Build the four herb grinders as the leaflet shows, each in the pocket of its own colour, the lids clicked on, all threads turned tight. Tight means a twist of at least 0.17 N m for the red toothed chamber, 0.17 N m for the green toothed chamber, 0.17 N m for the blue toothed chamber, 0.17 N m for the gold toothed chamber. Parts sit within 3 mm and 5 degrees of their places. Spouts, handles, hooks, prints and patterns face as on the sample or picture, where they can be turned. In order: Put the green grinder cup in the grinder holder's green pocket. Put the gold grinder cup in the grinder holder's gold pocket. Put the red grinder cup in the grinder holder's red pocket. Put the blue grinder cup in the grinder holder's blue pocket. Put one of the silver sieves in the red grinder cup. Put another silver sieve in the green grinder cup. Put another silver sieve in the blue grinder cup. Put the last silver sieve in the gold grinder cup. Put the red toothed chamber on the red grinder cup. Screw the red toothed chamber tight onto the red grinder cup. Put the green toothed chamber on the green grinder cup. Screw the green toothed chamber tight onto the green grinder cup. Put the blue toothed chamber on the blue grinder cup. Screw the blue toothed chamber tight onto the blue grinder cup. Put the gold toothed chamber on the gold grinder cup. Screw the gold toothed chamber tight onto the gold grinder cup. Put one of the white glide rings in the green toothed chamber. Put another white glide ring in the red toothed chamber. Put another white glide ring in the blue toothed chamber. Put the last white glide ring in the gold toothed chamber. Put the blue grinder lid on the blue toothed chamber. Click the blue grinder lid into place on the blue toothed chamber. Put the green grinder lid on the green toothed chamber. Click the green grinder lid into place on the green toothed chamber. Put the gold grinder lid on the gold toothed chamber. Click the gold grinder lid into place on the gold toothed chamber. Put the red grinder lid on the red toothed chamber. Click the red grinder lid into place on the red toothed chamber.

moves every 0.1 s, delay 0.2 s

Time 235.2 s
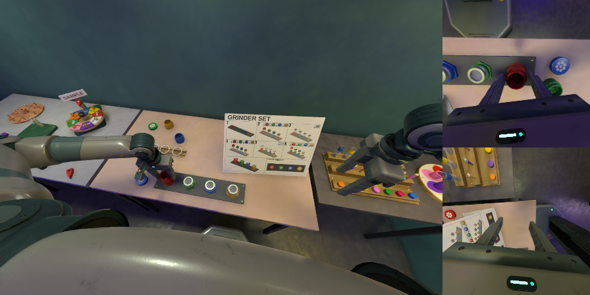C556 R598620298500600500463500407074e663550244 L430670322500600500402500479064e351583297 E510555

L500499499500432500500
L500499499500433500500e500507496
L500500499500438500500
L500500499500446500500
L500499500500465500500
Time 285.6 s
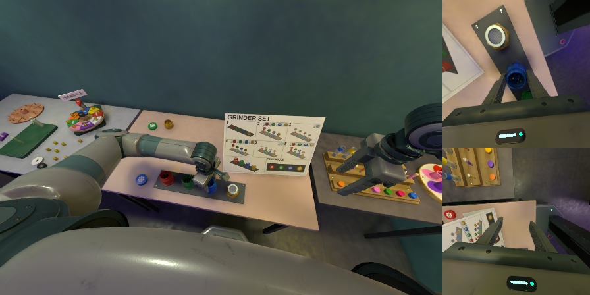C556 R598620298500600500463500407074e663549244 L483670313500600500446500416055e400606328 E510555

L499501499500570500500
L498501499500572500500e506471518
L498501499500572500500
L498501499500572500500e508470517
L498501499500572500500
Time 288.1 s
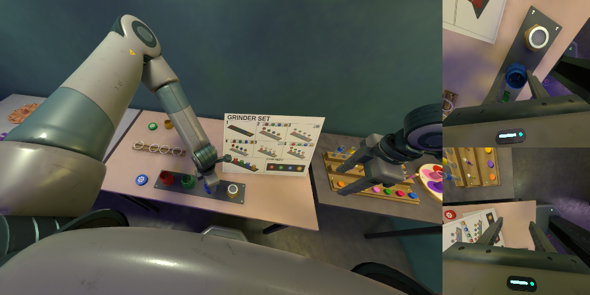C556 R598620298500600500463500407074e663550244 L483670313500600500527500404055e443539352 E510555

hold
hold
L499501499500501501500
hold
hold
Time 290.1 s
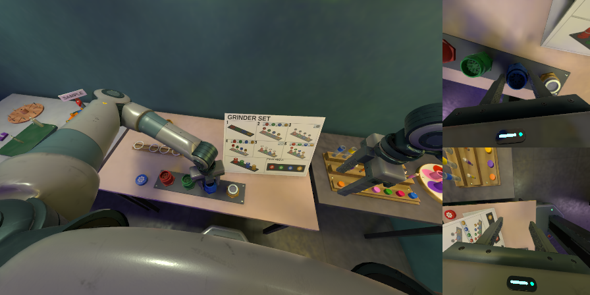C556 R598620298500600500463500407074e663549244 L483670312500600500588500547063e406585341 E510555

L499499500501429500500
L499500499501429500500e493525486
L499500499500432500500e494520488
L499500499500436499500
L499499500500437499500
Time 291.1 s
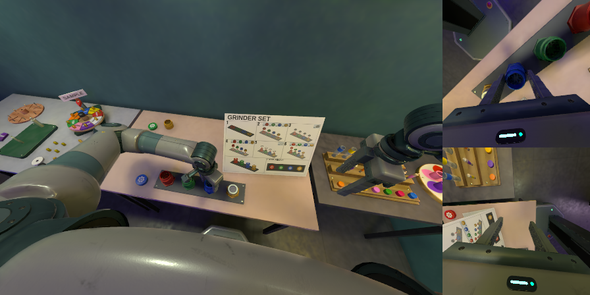C556 R598620298500600500463500407074e663549244 L483670313500600500408500539063e400608327 E510555

L499499500500429500500
L499500500500429500500
L499500499500432500500e502519484
L499500499501439500500e502511490
L499499499501454500500
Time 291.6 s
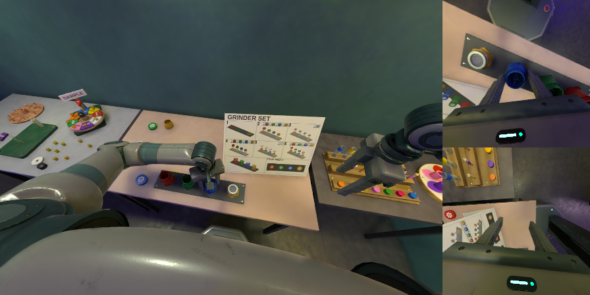C556 R598620298500600500463500407074e663549244 L483670313500600499417500444063e400620317 E510555

L499499499500474500500
L499499499500500500487
L499500500500525500500
L499500500501546500500e498479519
L499500499500560500500
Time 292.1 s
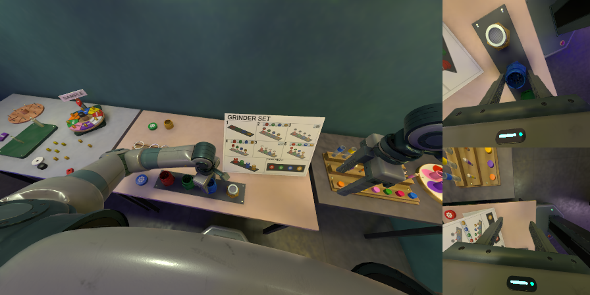C556 R598620298500600500463500407074e663549244 L483670313500600500450500413055e400621316 E510555

L499500499500567500500
L499500499500570500493e500470524
L498500499500571500504
L498500499500572500500
L498500499500572500500e503471520
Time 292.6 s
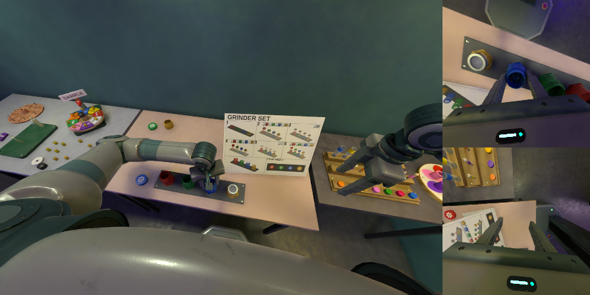C556 R598620298500600500463500407074e663549244 L483670313500600500400500490055e400608326 E510555

L498500499500571500500
L498500499500571500500
L497500499500571501500e508470518
L497501499501572501500
L497501499501572501500
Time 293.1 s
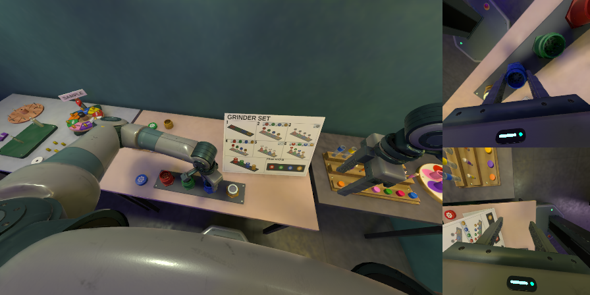C556 R598620298500600500463500407074e663549244 L483670313501600500457500590055e401596335 E510555

L497501500501571501500e512470517
L497501500500571501500
L497501500500571501500
L497501500501572501500e516469515
L497501501501572501500
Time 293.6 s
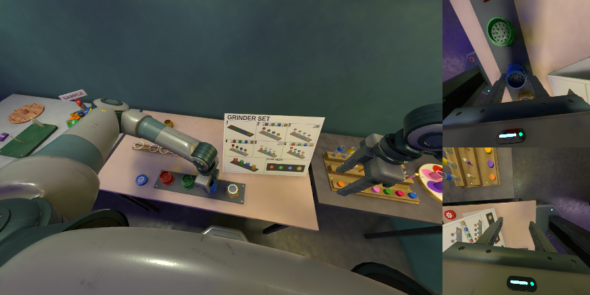C556 R598620298500600500463500407074e663549244 L483670312501600500553500585055e406583342 E510555

L498501501501571501500
L498501501501571501500e521468513
L498501501501571501500
L498501501501572501500
L499501501501572501500e528465511
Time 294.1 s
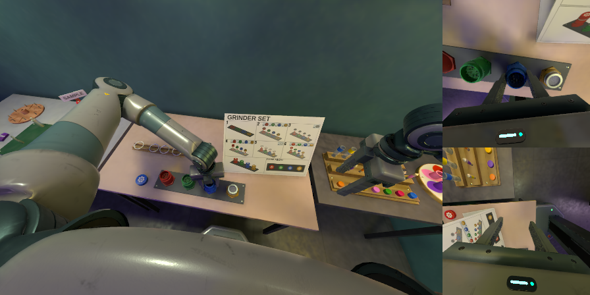C556 R598620298500600500463500407074e663550244 L483670312501600500600499490055e414569348 E510555

L499501501501571500500
L499501500501571500500e533463508
L499501500501568500500e525474505
L499501500501561500500e509494501
L500501500501546500500e500503500
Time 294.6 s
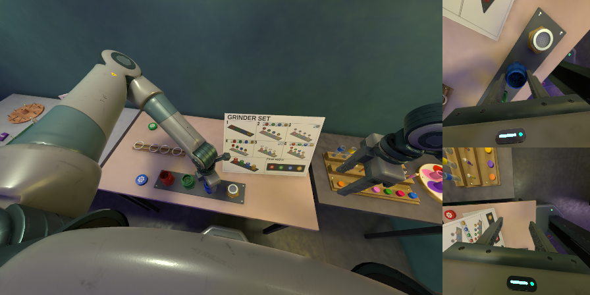C556 R598620298500600500463500407074e663549244 L483670313500600500536500407055e426553352 E510555

L500501500501526500500
hold
L500501499
hold
hold
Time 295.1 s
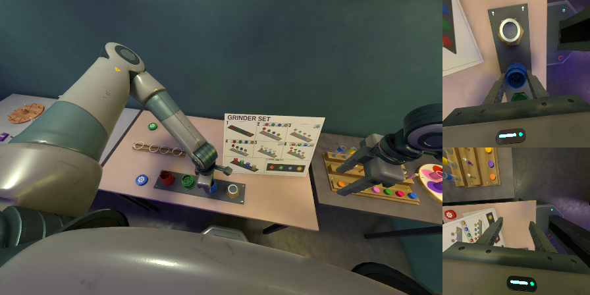C556 R598620298500600500463500407074e663550244 L483671313500600500484500401055e426554351 E510555

L500501499500482500510e487519497
L500501499500463500508e471537493
L499500499500444500500
L499499500500435500500
L499499500501430499500
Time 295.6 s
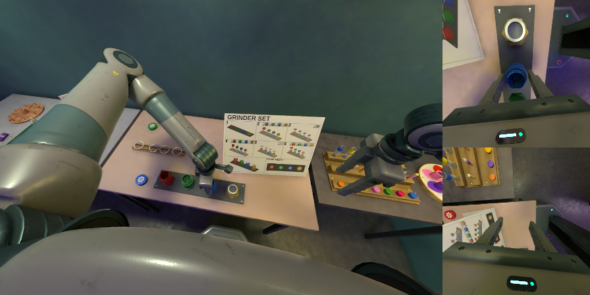C556 R598620298500600500463500407074e663549244 L483671312500600500511500401063e418563349 E510555

L500500499501429500500e479533489
L499500499501429500500
L499500499500429499500
L499500500500428499500
L499499499500428499500e485529486
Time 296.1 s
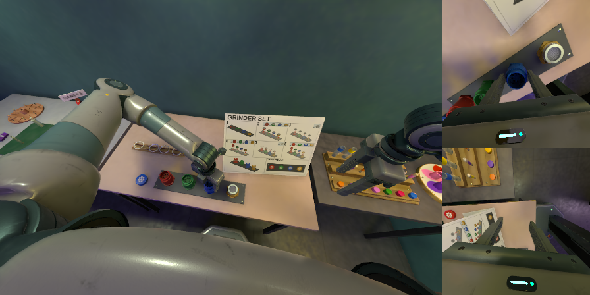C556 R598620298500600500463500407074e663549244 L483671312499600500593501463063e409578344 E510555

L499499499500429500500
L499499499500429500500
L499500499500429500500
L499500500501429500500
L499500499501433500500e494520488
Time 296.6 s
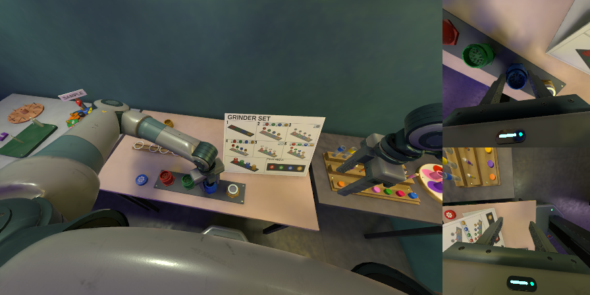C556 R598620298500600500463500407074e663549244 L483670312500600500574500567063e403592337 E510555

L499499499501437500500
L500499499501437499500e496517489
L499500499500434499500
L499500500500430499500
L499500500500429500500
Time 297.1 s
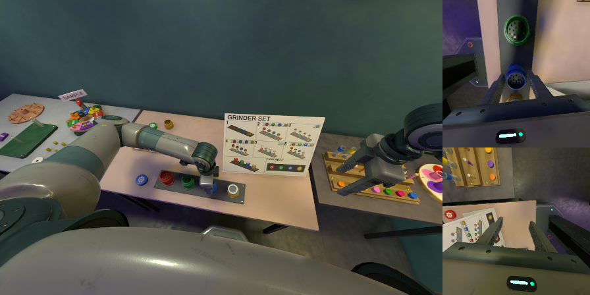C556 R598620298500600500463500407074e663550244 L483671312500600500480500598063e400602331 E510555

L499499499500429500500
L499499499500429500500e501527480
L499499499501428500500
L499500499501428500500
L499500499500429500500
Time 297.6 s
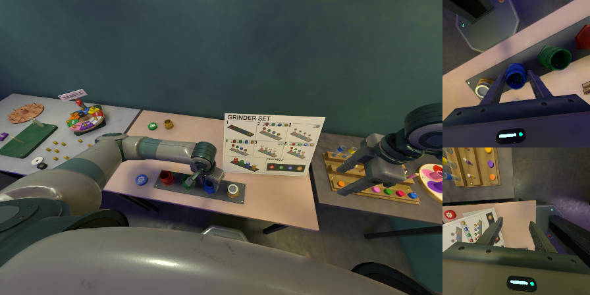C556 R598620298500600500463500407074e663549244 L483670313500600500404500526063e399614321 E510555

L499500499500429500500e506528474
L499499499500433500500e505516485
L499500499500440500500e503506494
L499500500500457500500
L499500500500477500487
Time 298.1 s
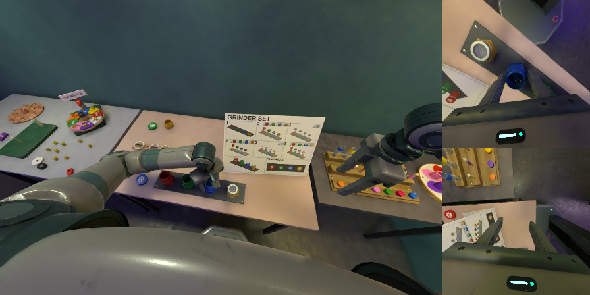C556 R598620298500600500463500407074e663549244 L483670313500600500432500427063e401625313 E510555

L499499499500503500500
L499499499501527500500e498483516
L499499499501544500500e496467530
L499499499500553500493
L499499499500557500504e498467527
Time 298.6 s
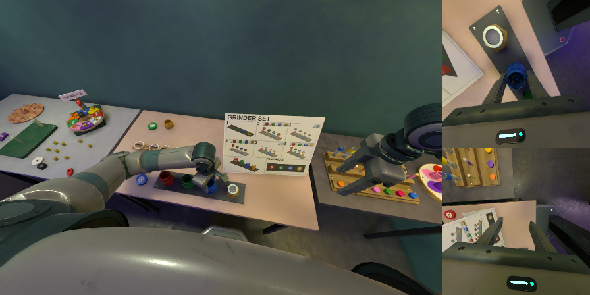C556 R598620298500600500463500407074e663549244 L483670313500600500439501421055e400620317 E510555

L499499499500562500500
L498499499500567500500
L498499499500570501500e502470522
L498500499500571501500
L498500499500571501500
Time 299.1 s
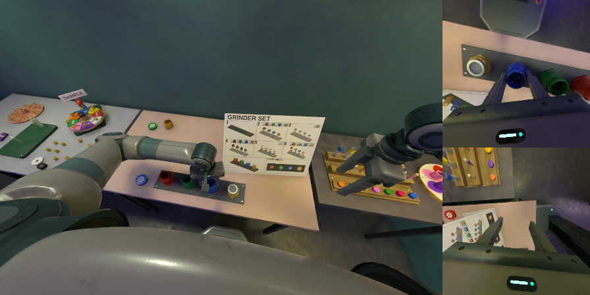C556 R598620298500600500463500407074e663549244 L483671313501600500400501504055e400607327 E510555

L498500499500570501500
L498500499500567501500
L497500499500563500500
L497500499500563500500
L497500500500566501500
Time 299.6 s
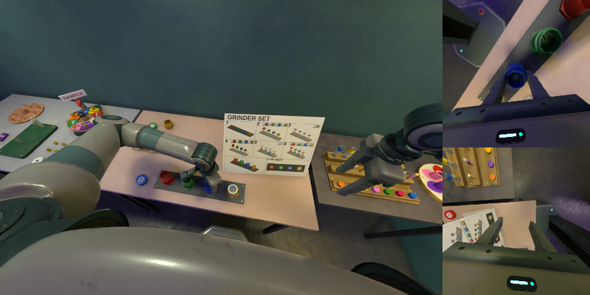C556 R598620298500600500463500407074e663549244 L483671313500600500456500590055e402596335 E510555

L497500500501570501500
L497500500501571501500e514471516
L498500500501572501500
L498500500501571501500
L498500500500571501500e518468515
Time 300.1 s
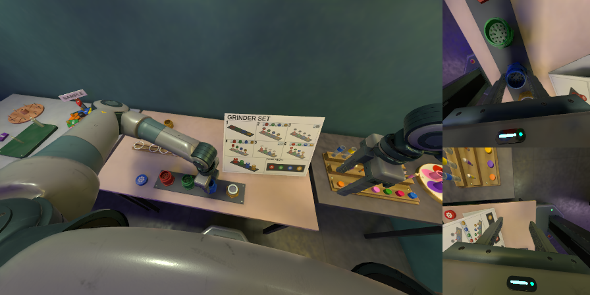C556 R598620298500600500463500407074e663550244 L483671312501600500557499582055e405584341 E510555

L498500500500571501500
L498500500500572501500
L498500500501572501500e523466513
L498500500501572500500
L499500500501571500500
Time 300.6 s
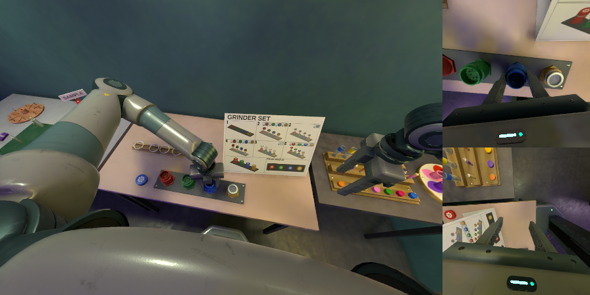C556 R598620298500600500463500407074e663549244 L483671312501600500597499475055e413569347 E510555

L499500500501571501500e531464510
L499500500501571501500
L499500500501567501500e521478505
L499500500500559500500e511490501
L499500500500541500500
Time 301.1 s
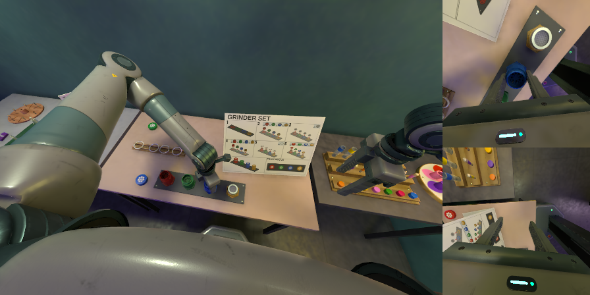C556 R598620298500600500463500407074e663549244 L483671312500600500531500405055e425555351 E510555

L499500499500522500500
hold
hold
hold
L500500499500476500510e477528495
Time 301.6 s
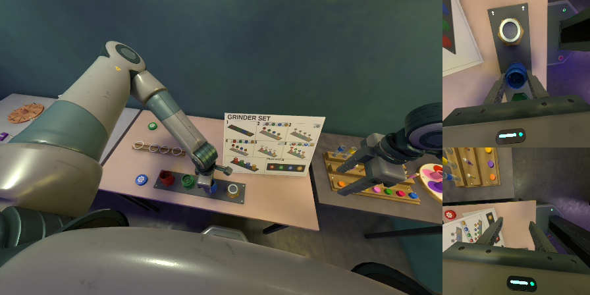C556 R598620298500600500463500407074e663549244 L483671313500600500485500401055e427553351 E510555

L499500499500453500509
L498500500500435500500
L498500500501430500500
L499499500501429500500
L500499499500429499500
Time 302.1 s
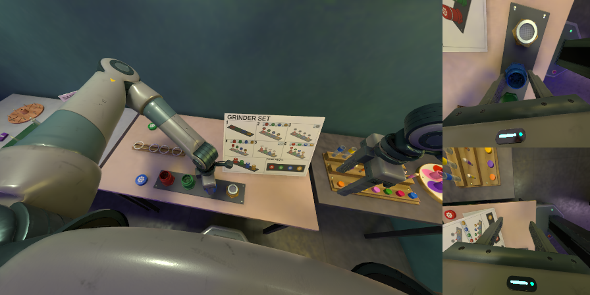C556 R598620298500600500463500407074e663549244 L483671312500600500540500408064e416567348 E510555

L499499499500429499500e479531487
L499500499500428499500
L499500499500428500500
L499499499500429500500
L499499500500429500500e488528485
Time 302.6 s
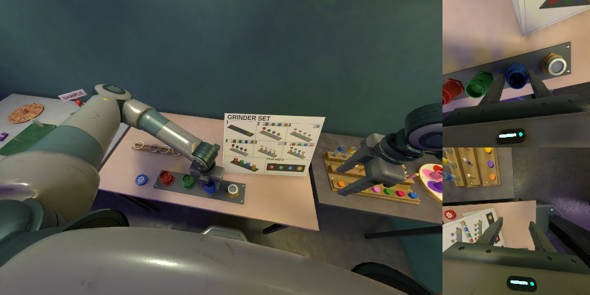C556 R598620298500600500463500407074e663549244 L483671312500600500600500507064e407582342 E510555

L499499500501429500500
L499500500501430500500
L499500499501435500500
L499500499500455499500e494516490
L499499499500481499486
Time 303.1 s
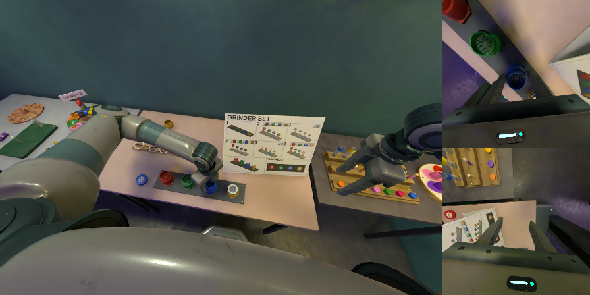C556 R598620298500600500463500407074e663549244 L483671313500600500549500587064e402595335 E510555

L499499499500517500500
L499499499501546500500
L500499499501563500500
L500500499500569500493
L500500499500571500504e512468517
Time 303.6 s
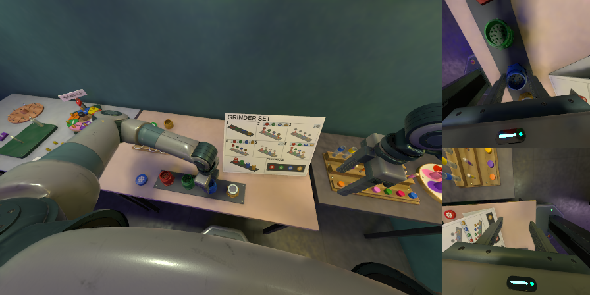C556 R598620298500600500463500407074e663549244 L483671313500600500554500584055e403592337 E510555

L499500498500572500500
L499500498500572500500
L498500498500572501500
L498500498500572501500
L497500498500573501500e520464514
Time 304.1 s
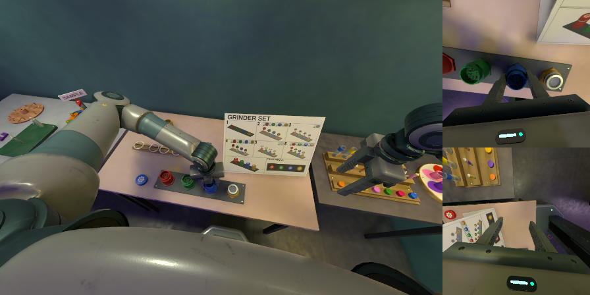C556 R598620298500600500463500407074e663549244 L483671313501600501600499491055e408579344 E510555

L498500499500573501500
L498500500500573501500
L499500500500572501500
L499500500500567500500
L499500500500547500500
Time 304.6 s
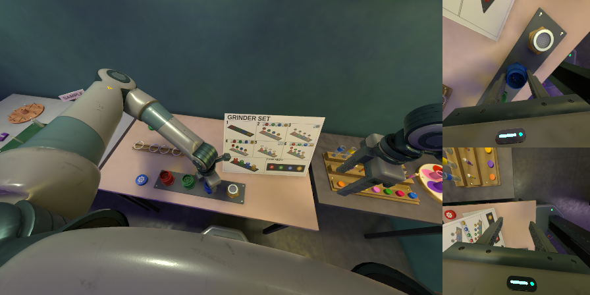C556 R598620298500600500463500407074e663549244 L483671312500600500536500407055e418564349 E510555

hold
hold
hold
hold
L499500500500502500519
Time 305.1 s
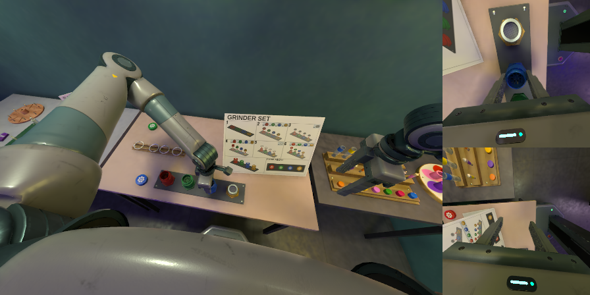C556 R598620298500600500463500407074e663549244 L483671312500600500487500401055e422559351 E510555

hold
hold
hold
L499493498501498500500
L499483498501494500500
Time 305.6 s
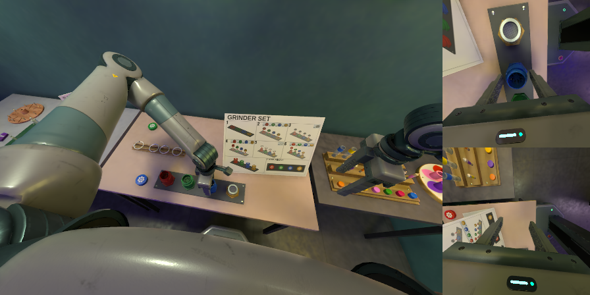C556 R598620298500600500463500407074e663549244 L483671313500600500485500401074e422559350 E510555

L498472500500487500500e493480500
L497464502500481499500
L492466510500477500500
L483476521500475500500
L475487535500474500500
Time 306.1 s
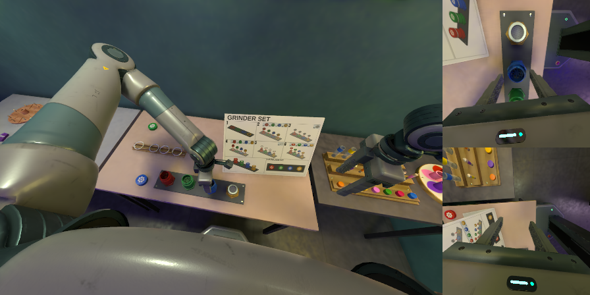C556 R598621298500600500463500407074e663550244 L482660314500600500506500400074e418552350 E510555

L468492545500474499500
L463494551500474500500
L461495553500475500500
L462497553500475500500e456498480
L462500553500474500500e459506480
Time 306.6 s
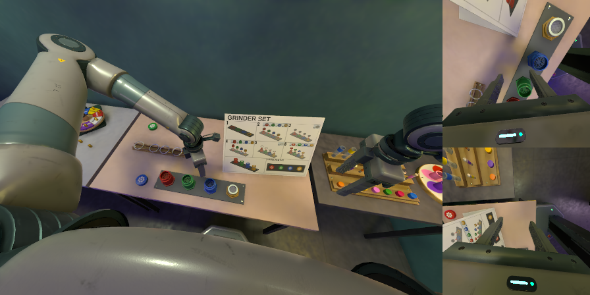C556 R598620298500600500463500407074e663550244 L469656333500600500545500411074e396546343 E510555

L462501553501474500500e464509481
L461502553501474500500e472506484
L461504552501475500500
L462504553501475500500
L462504553501475501500
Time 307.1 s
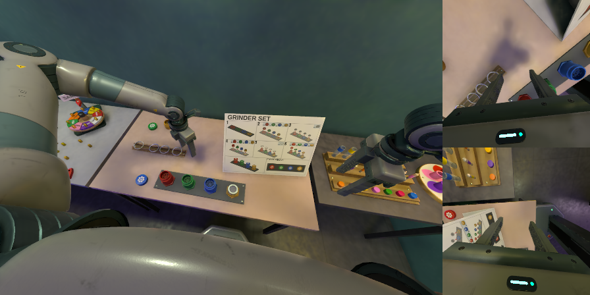C556 R598620298500600500463500407074e663549244 L452656357501600500576499435074e380547334 E510555

L463505553500474501500
L462506553500474500500
L462507553501474500500
L462507553501475500500e506509504
L463507552501475501500e513509508
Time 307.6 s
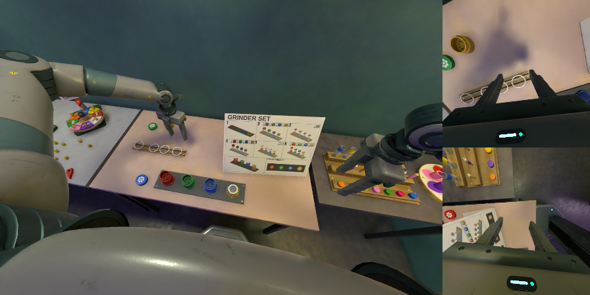C556 R598620298500600500463500407074e663549244 L434659381501600499596499471074e377551332 E510555

L463508552501475501500
L464509552501474501500
L466510550501474500500
L469509545501474500500
L475508535501477500500
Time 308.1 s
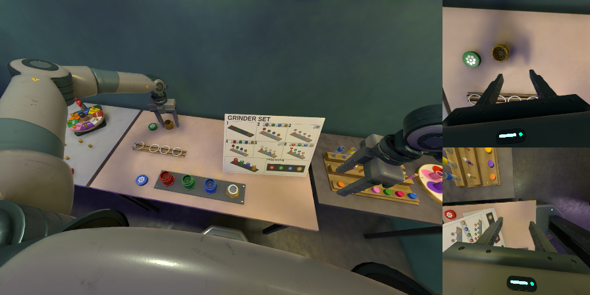C556 R598621298500600500463500407074e663550244 L416664407501600499599500515074e384558336 E510555

L482509524501482501500
L490507514502488501500
hold
hold
hold
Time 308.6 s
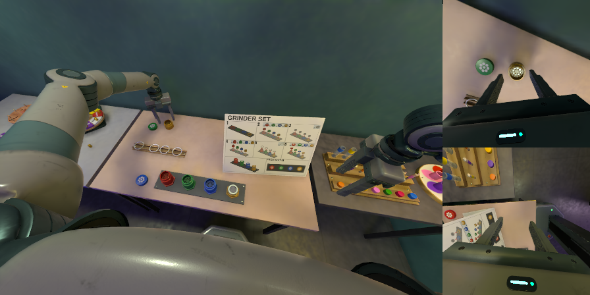C556 R598621298500600500463500407074e663550243 L410668415500600500593500536074e392564340 E510555

L500499499500500500500
hold
hold
hold
hold
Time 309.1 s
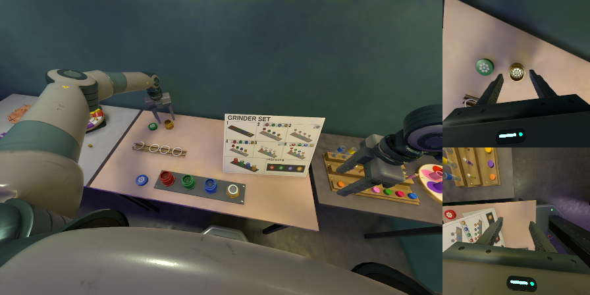C556 R598620298500600500463500407074e663550244 L410668416500600500593500536074e392564340 E510555

hold
hold
L500498498
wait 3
L501507499
L501515498
L501523498
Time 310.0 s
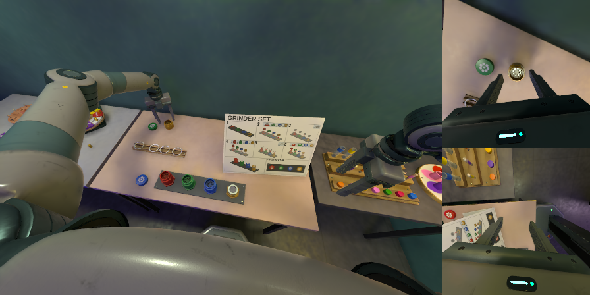C556 R598620298500600500463500407074e663550244 L410668416500600500593500536074e392564340 E510555

L500524499
L500521499
L500515499
L500508498
L500502499500500500476
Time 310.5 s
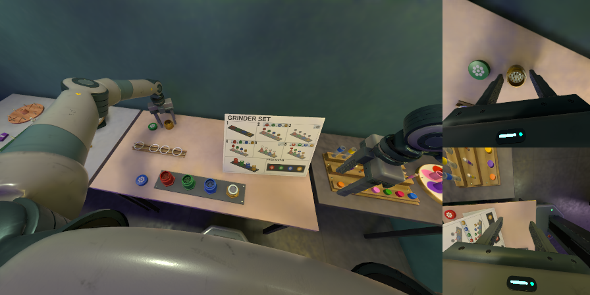C556 R598621298500600500463500407074e663550243 L411678415500600500593500536074e396571340 E510555

hold
hold
L500499498
L500497498500498500500
L500488498500493500493
L502478496500485500504
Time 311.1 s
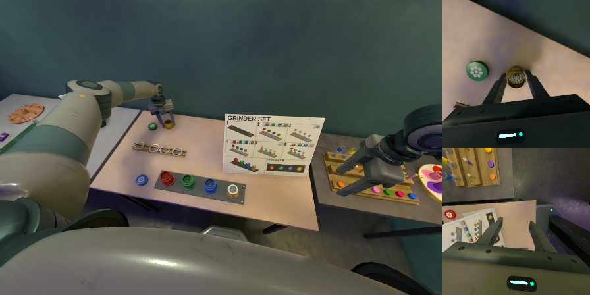C556 R598621298500600500463500407074e663550243 L411679415500600500593500536055e396572340 E510555

L509474488501475500500
L518476477500466500500e482471496
L529481466500462500500e483470496
L536483459499461500500e488471497
L541486453499461499500e490475497
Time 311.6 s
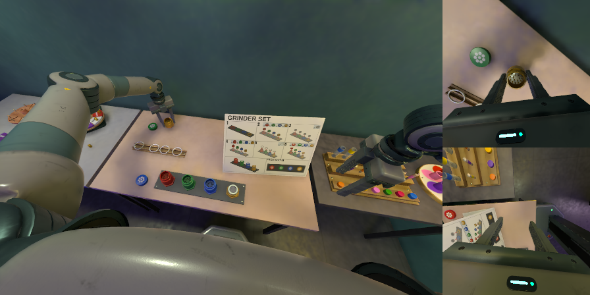C556 R598620298500600500463500407074e663550243 L415670411500600501576500565055e389561339 E510555

L544486451499460499500e494477498
L544487450499459499500e497480499
L544486450499459499500
L544487450499459500500e502491501
L545489450500459500500e505498503
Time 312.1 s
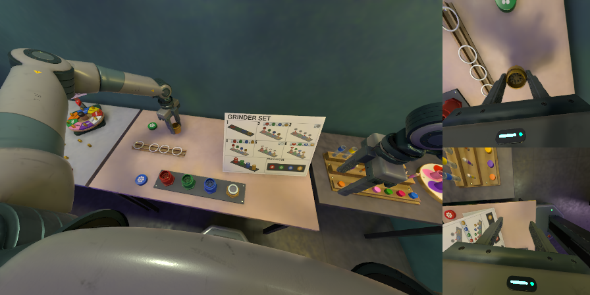C556 R598620298500600500463500407074e663549244 L434664391500600500524500597055e385549337 E510555

L545489450500459500500e507500504
L545489450500459499500e511496506
L544490450500459499500e518497509
L544490450499459499500e520498510
L544490450499459499500e526501512
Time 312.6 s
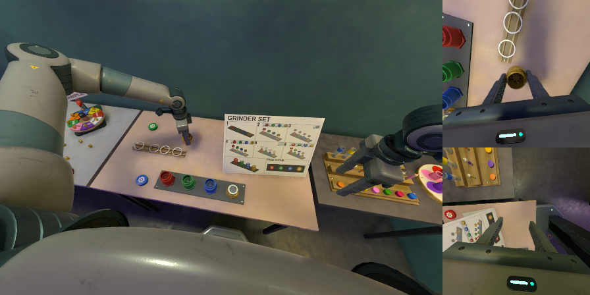C556 R598621298500600500463500407074e663550244 L454660369500600501462499593055e388548339 E510555

L544491450499459499500
L544492450499459500500
L544493450500459500500
L544493450500459500500e540511515
L544495449500459499500e545512514
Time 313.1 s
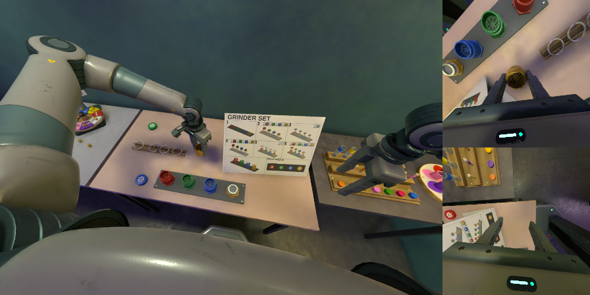C556 R598620298500600500463500407074e663549244 L474655347500600500415500552055e401548345 E510555

L544496450500459499500e548517512
L543500449499459499500e550522510
L543505450499459499500
L542513452499459499500
L537519458500459500500
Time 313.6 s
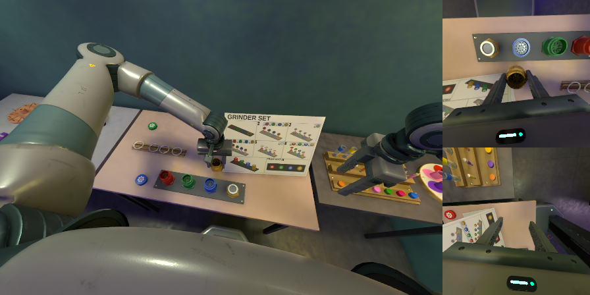C556 R598620298500600500463500407074e663549244 L495654325500600500400500492055e422557351 E510555

L531523464500460500500e541543496
L521522474500466500500e528537494
L513518483500473499500e516528494
L506511492500484499500e506517496
hold
